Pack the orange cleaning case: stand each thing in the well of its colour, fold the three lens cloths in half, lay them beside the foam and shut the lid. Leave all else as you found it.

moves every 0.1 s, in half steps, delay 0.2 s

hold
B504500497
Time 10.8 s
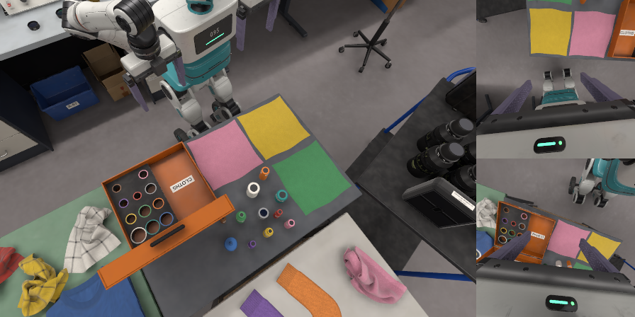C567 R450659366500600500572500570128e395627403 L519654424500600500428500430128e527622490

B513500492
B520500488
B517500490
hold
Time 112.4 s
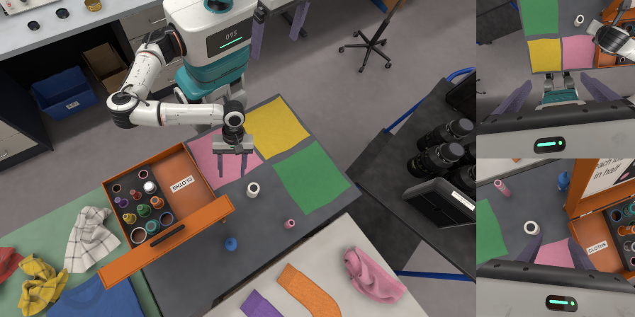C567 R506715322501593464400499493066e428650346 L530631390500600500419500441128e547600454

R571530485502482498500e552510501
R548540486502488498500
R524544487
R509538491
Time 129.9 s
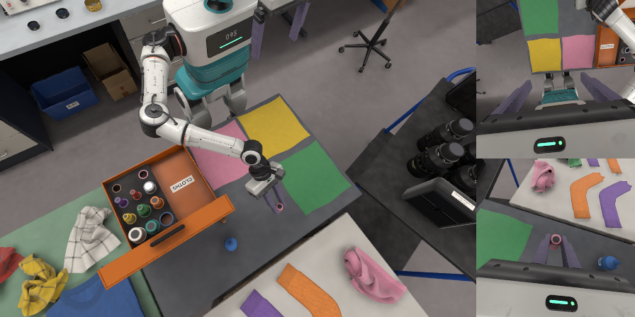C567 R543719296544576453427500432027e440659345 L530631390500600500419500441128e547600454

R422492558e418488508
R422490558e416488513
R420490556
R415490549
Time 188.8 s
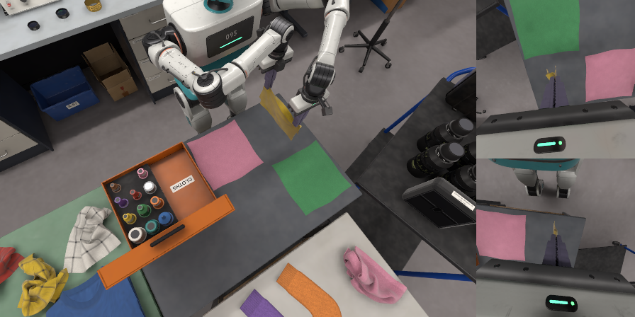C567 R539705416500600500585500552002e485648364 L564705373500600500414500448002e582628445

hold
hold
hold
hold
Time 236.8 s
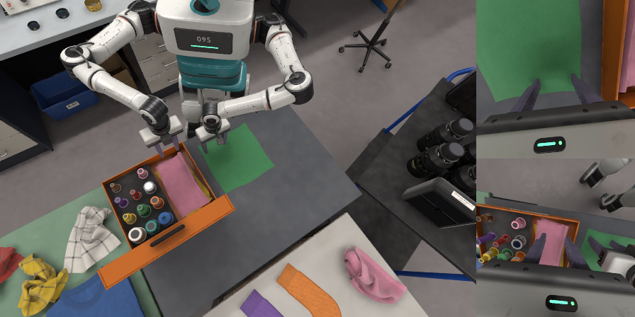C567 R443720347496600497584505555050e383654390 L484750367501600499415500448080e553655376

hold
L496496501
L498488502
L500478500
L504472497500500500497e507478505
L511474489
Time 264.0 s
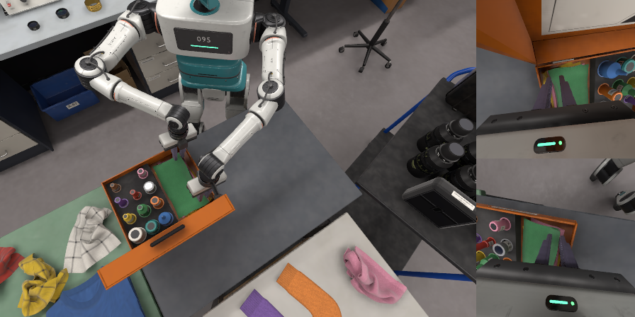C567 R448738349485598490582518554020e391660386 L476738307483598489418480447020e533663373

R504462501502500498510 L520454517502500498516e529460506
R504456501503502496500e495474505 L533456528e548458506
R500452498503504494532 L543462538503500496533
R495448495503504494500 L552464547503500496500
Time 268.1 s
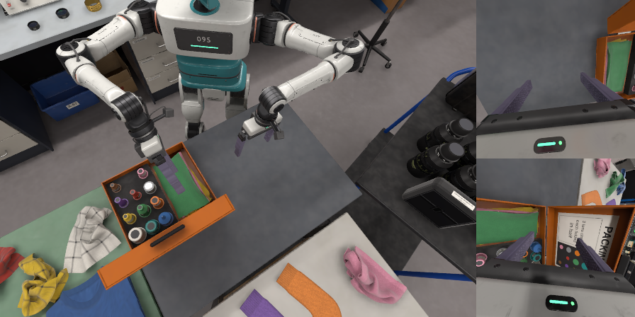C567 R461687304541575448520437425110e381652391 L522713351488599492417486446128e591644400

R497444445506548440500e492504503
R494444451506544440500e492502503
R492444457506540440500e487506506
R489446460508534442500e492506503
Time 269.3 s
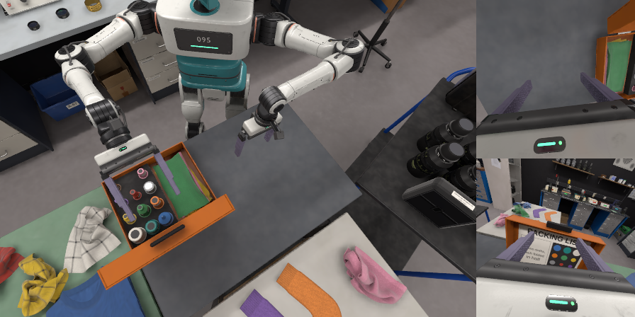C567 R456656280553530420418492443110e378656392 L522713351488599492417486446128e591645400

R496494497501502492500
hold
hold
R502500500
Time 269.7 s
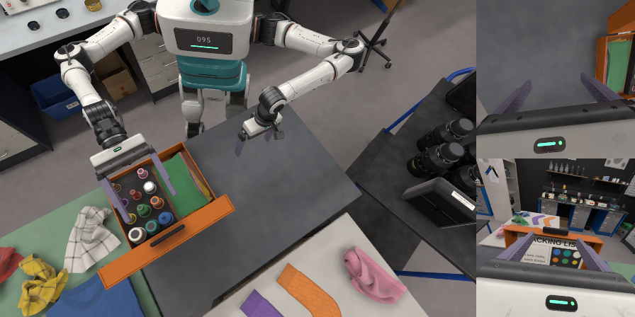C567 R454654279553526419416500445110e377656393 L522713351488599492417486446128e591644400

hold
hold
R502500500
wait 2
R502500498
R508502489
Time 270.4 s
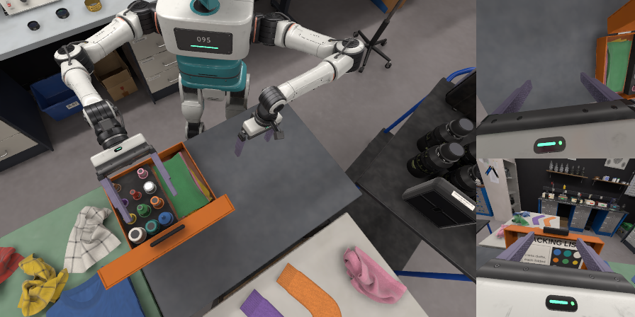C567 R455654279553526419416500445110e377656393 L522713351488599492417486446128e591644400

R513506479500502500497
R518510472
R520510468500500500500
R523510467
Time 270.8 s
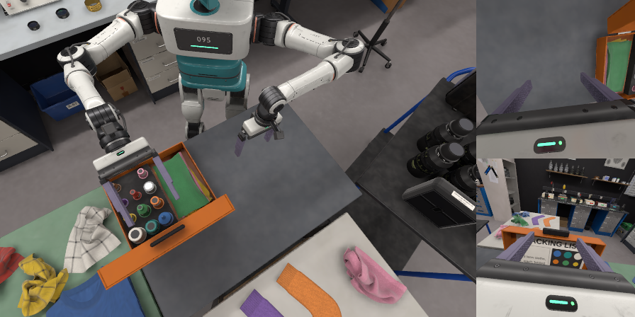C567 R457654276553526419416500445110e380656391 L522713351488599492417486446128e591644400

R523510465
R521508466
R518506470
R515506476
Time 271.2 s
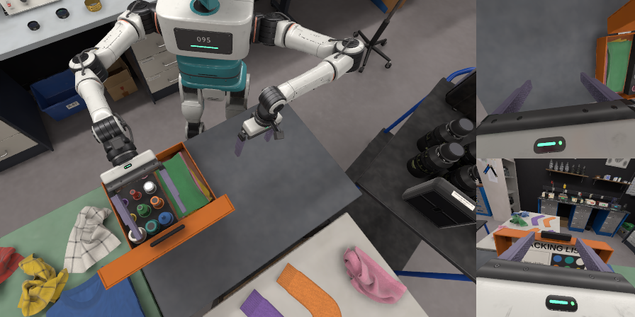C567 R462657268553526419416500445107e389657387 L522713351488599492417486446128e591644400

R513506479500500500497
R510506483
R508504487
R505502493
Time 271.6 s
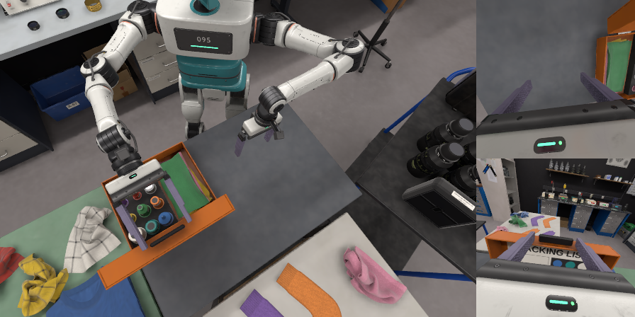C567 R465658263553526419417500445107e398658384 L522713351488599492417486446128e591644400

hold
hold
hold
hold
hold
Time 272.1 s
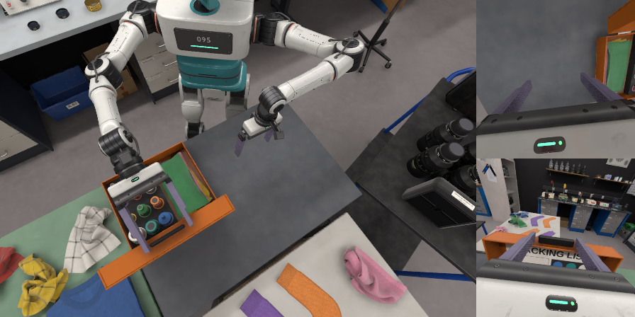C567 R466659262553526419416500445104e401659383 L522713351488599492417486446128e591644400

hold
hold
R498498498
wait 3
R498500500500500500493
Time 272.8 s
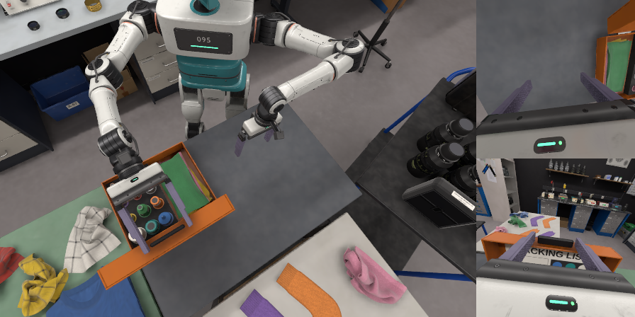C567 R466658262553526419416500445104e401659383 L522713351488599492417486446128e591644400

R496500497
R496502497500500500492
R500502500
R500500500500500500492
R500500500
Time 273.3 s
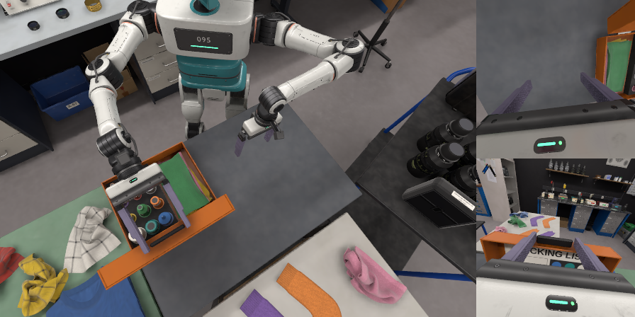C567 R465658261553526419416500445096e401659383 L522713351488599492417486446128e591644400

R498500500500502500492
hold
R498500498500502500492
hold
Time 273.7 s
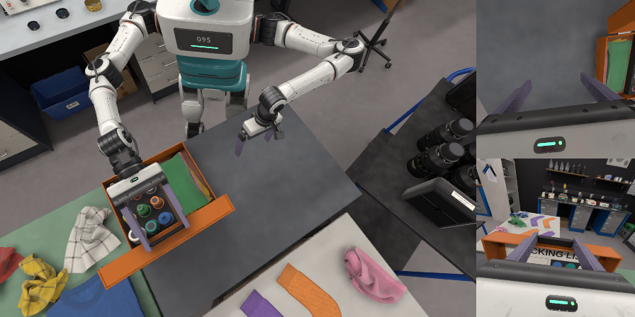C567 R466658262553526419417500445090e401659383 L522713351488599492417486446128e591644400

hold
hold
R494498503
R491498509
R486496514
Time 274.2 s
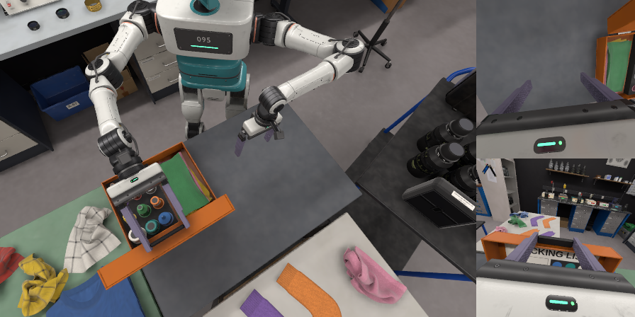C567 R466658262553526419416500445090e400659383 L522713351488599492417486446128e591644400

R484496518502500502500
R481494524
R476494531
R473496537502498500500
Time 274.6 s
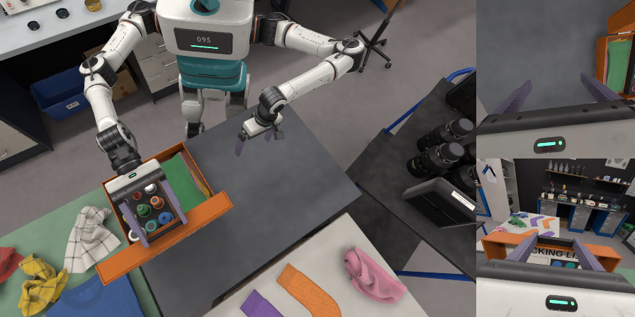C567 R463658265553526419416500446090e394658385 L522713351488599492417486446128e591644400

R471496539504498503500
R471498537
R474498533
R476500529
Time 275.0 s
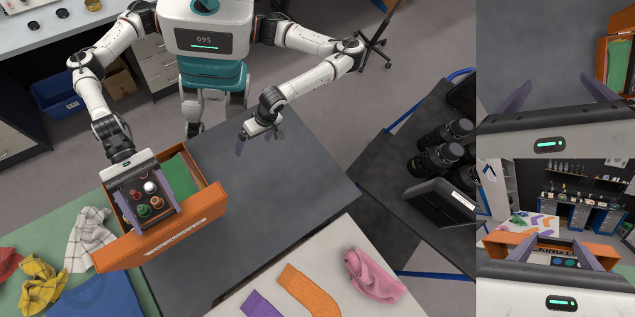C567 R459657271552527419416500446090e386657388 L522713351488599492417486446128e591645400

R478500527
R484500518
hold
hold
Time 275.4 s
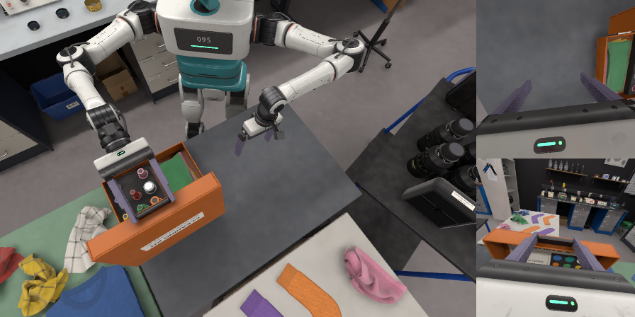C567 R455656278552527419416500446090e378657392 L522713351488599492417486446128e591645400

hold
R491502511502500502500
R483502524504500503500
R475504537e467492522
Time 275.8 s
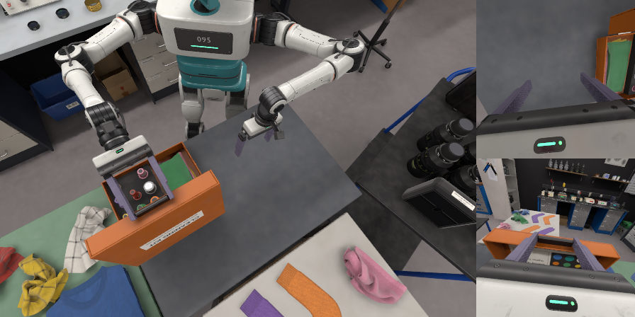C567 R454656279552527419416500446090e377657393 L522713351488599492417486446128e591644400

R472506543e458496531
R467510548504498503500e455498534
R465514552
R462518556506500503500
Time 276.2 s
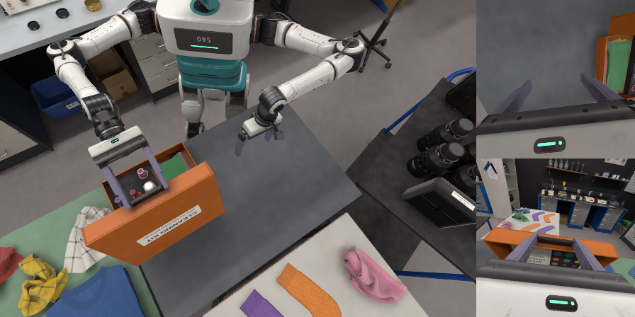C567 R449657287552528419416500446090e370656398 L522713351488599492417486446128e591644400

R462522556
R462526556
R462528556506498503500
R463532554
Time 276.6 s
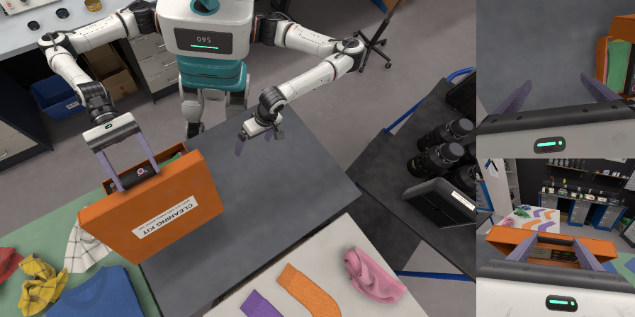C567 R441661300552529420416500446090e357659410 L522713351488599492417486446128e591644400

R465534552506500503500
R465538552
R465540550504498503500
R468540546
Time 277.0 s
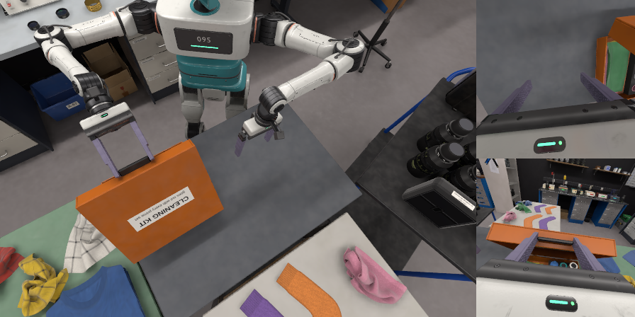C567 R434667311551532420416500446090e351661418 L522713351488599492417486446128e591644400

R470540543506500503500
R473538537
R478536531
R481532526
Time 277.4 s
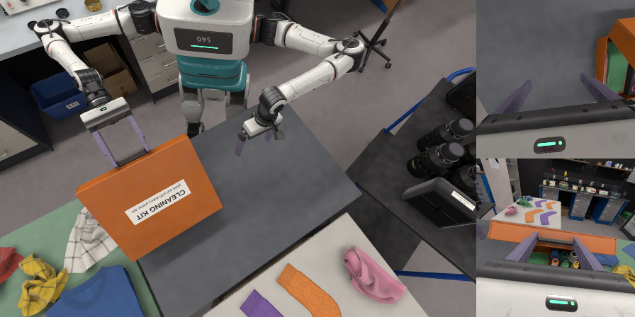C567 R428676320551534421416500446090e345664429 L522713351488599492417486446128e591644400

R485524520504498503500
R491514511
hold
hold
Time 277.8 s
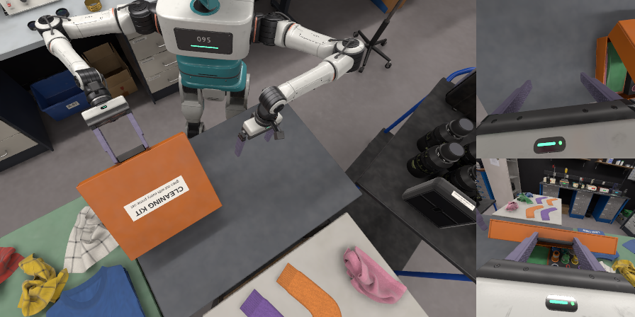C567 R424682326551535421416500446090e342666436 L522713351488599492417486446128e591644400

hold
R495506505500500500490
R492514511
R488520515
R486526518500500500500
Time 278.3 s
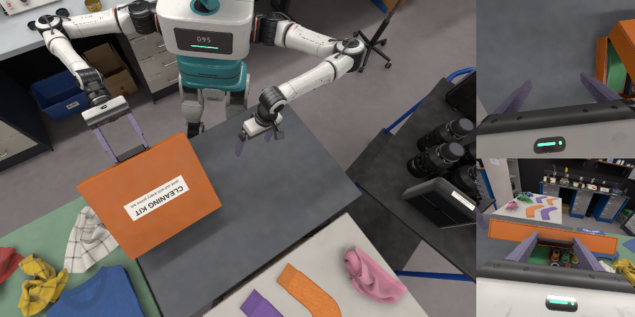C567 R424683326551535421416500446090e342666438 L522713351488599492417486446128e591644400

R483534522
R482540526500498500500
R483542524498498500500
R485544522498500498500
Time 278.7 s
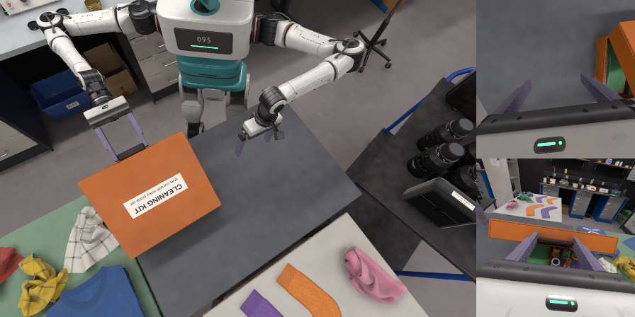C567 R421689331551534421416500446090e340668445 L522713351488599492417486446128e591644400

R483546522
R485546520500500500500
R486546518
R486548516500500500500
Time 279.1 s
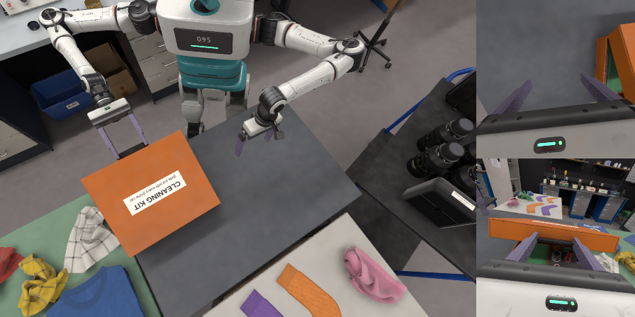C567 R418698335551532420416500446090e340669450 L522713351488599492417486446128e591644400

R488546515498500498500
R490548513
R492544511500500500500
R495534509
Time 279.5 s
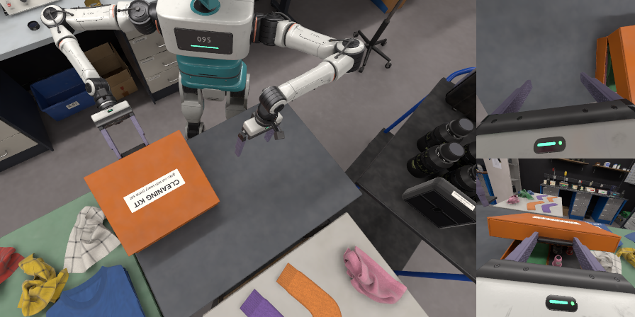C567 R416706339552529420416500446090e339670453 L522713351488599492417486446128e591644400

R497528506
R497524506
R497526506500500500500
R495532505
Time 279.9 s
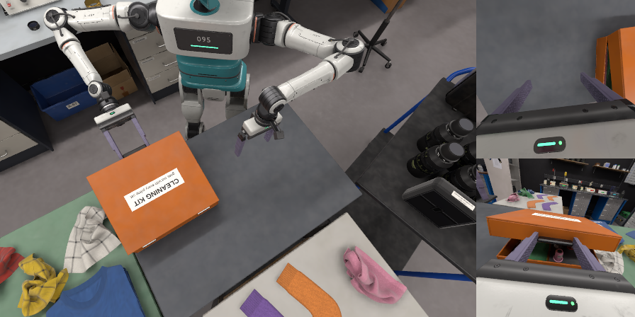C567 R415713340552529420416500446090e339673455 L522713351488599492417486446128e591644400

R495538507500500498500
R495538505
R495534505500500498500
R497528504
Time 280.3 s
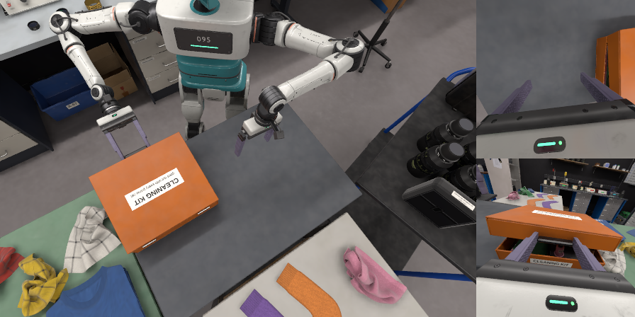C567 R414720342552528419416500446090e341682458 L522713351488599492417486446128e591644400

R498526502500500500500
R498514502
hold
hold
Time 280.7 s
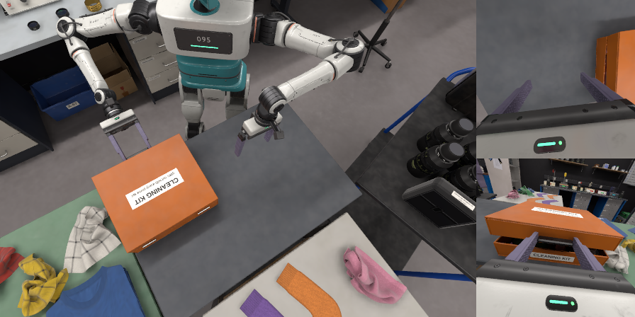C567 R413725342552526419416500446090e342686460 L522713351488599492417486446128e591644400

hold
R500506500
R500512500
R500514500
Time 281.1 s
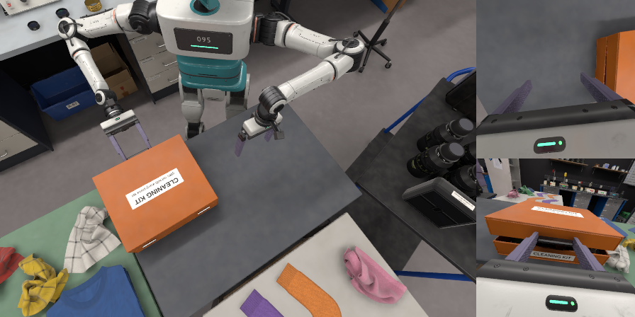C567 R413726343552526419416500446090e342686460 L522713351488599492417486446128e591644400

R498516500
R498516500502500500500
R498518500
R500518500502500500500
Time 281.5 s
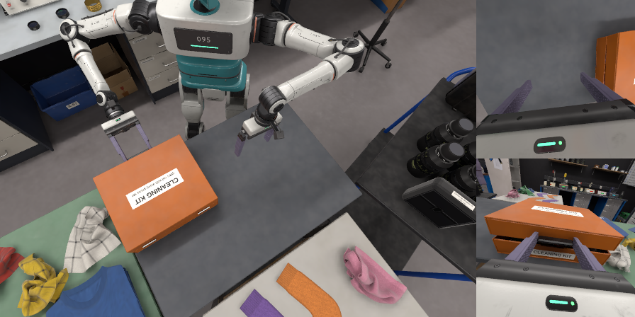C567 R413728343553526419416500446090e342689460 L522713351488599492417486446128e591644400

R500518500
R500516500
R500514500
hold
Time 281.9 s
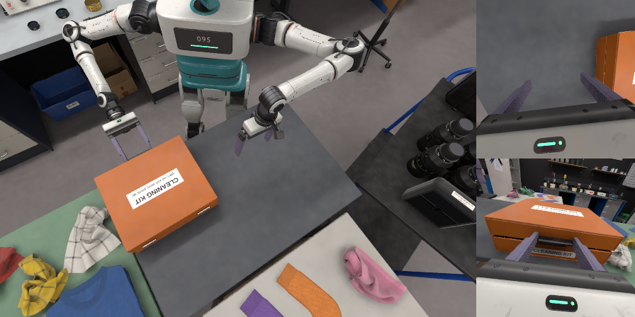C567 R413730343553524419416500445090e343691461 L522713351488599492417486446128e591644400

hold
hold
R500510500
hold
R500510500
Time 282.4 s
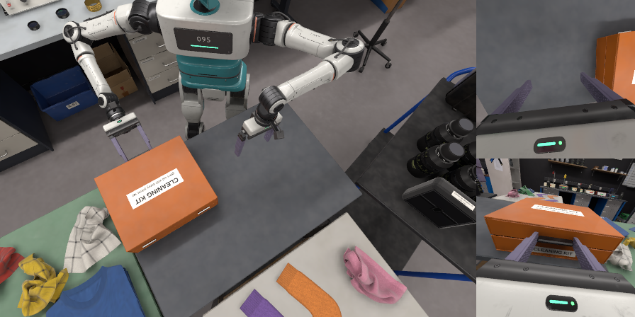C567 R413730343553524419416500445090e343692461 L522713351488599492417486446128e591644400

R500510500
R500512500
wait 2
R500510500
R500508500
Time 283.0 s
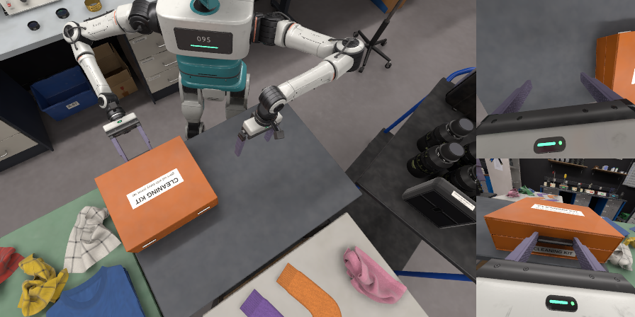C567 R413731343553525419416500445090e343692461 L522713351488599492417486446128e591644400

R500504500
R500502500
R500500500
R500498500
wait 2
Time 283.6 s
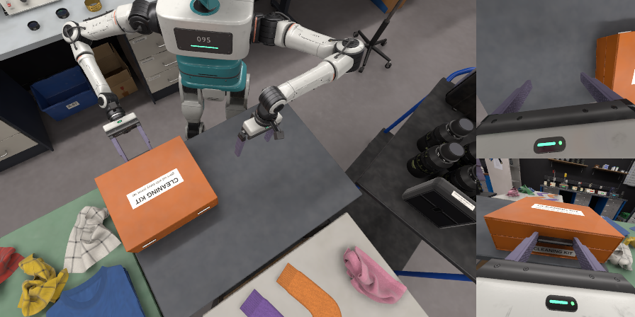C567 R413731343553526419416500445090e343691461 L522713351488599492417486446128e591644400

R500498500500500500522
hold
hold
hold
hold
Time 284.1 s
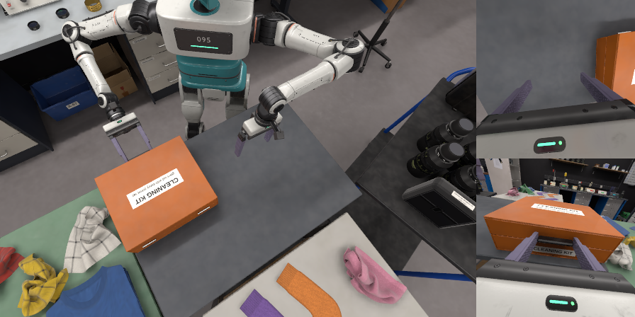C567 R413731343553526419416500445090e343691460 L522713351488599492417486446128e591644400

hold
R500502500500500500508
R500502500
hold
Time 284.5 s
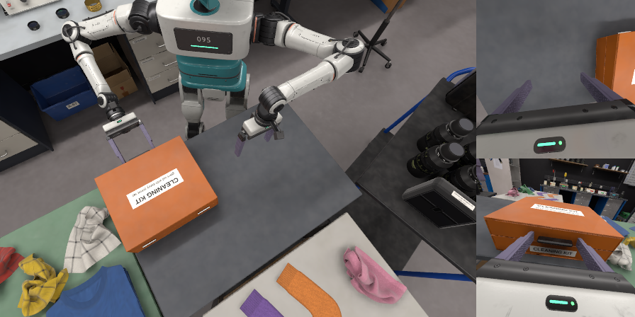C567 R413730343553526419416500445119e343690460 L522713351488599492417486446128e591644400

hold
R497500504
R492496513
R487492521502500500506
R483490524
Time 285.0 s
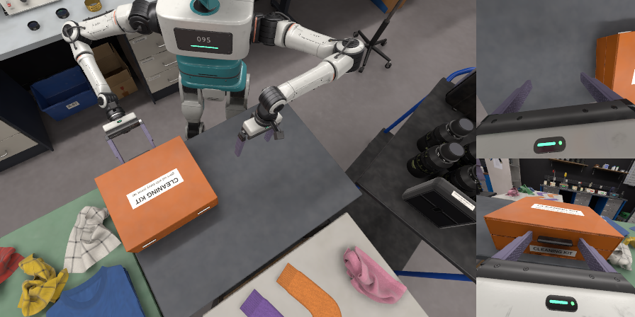C567 R413731343553526419416500446120e343691461 L522713351488599492417486446128e591644400

R485492520e494474517
Re495482505
hold
Re497490496
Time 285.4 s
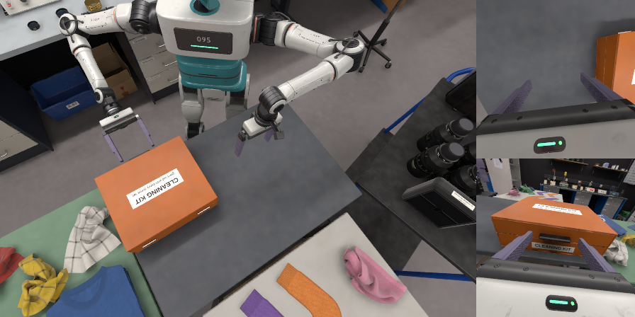C567 R409729348553527419416500445121e342685465 L522713351488599492417486446128e591645400

hold
R500500500e497488494
Re497488494
Re495482489
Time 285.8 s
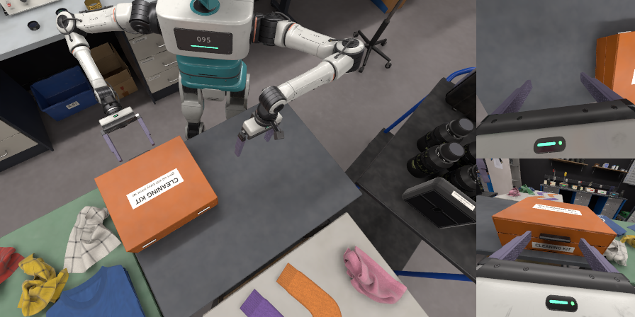C567 R409729348553526419416500445126e341683464 L522713351488599492417486446128e591644400

R492492511
R484482526504498503500e487386472
R481476536508498503500e500330439
R476468533507502505500e517328444
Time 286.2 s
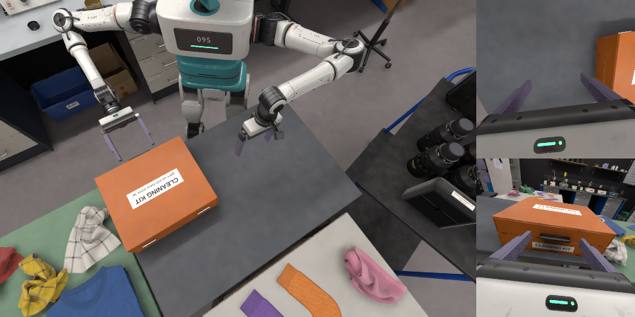C567 R409728349552526419416500446126e340678463 L522713351488599492417486446128e591645400

R479470534509500505500
R478468531509500507500
R480472528507500505500
R483476524506500503500
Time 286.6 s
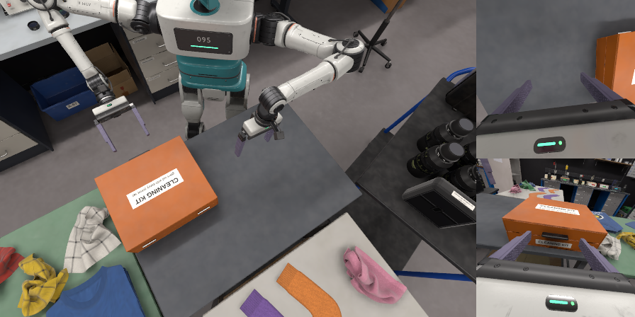C567 R404722356552533421416500445126e343643452 L522713351488599492417486446128e591644400

R485480520506500503500
R488484517505500505500
R494490511
hold
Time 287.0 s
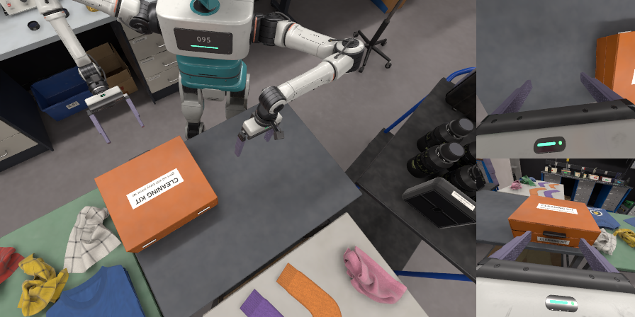C567 R400716362550539423416500446126e350627452 L522713351488599492417486446128e591644400

hold
hold
hold
hold
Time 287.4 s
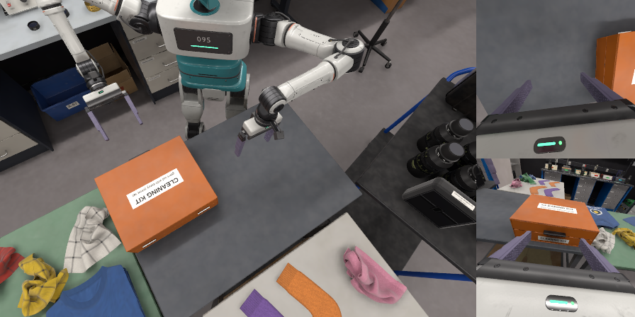C567 R399715364550541423416500445126e352624453 L522713351488599492417486446128e591644400

R500502500
hold
hold
hold
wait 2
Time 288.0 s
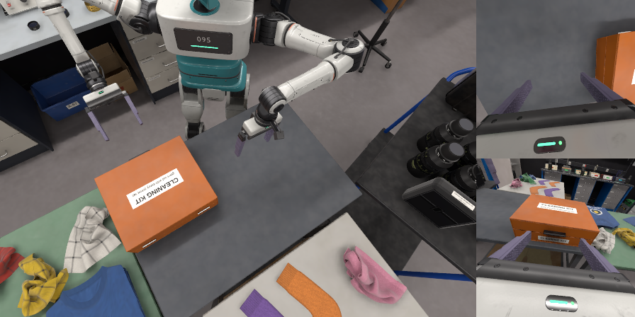C567 R399715363550540423416500445126e351624453 L522713351488599492417486446128e591644400

hold
hold
hold
hold
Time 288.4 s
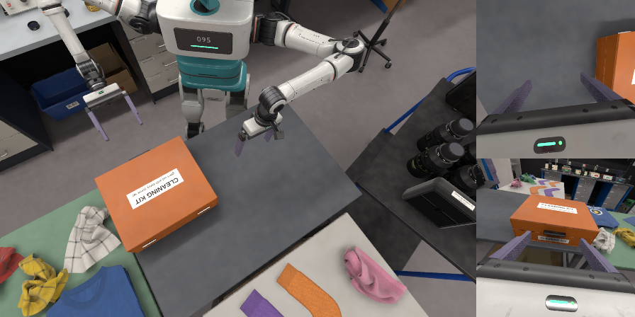C567 R399715363550541423416500445126e351624453 L522713351488599492417486446128e591644400

hold
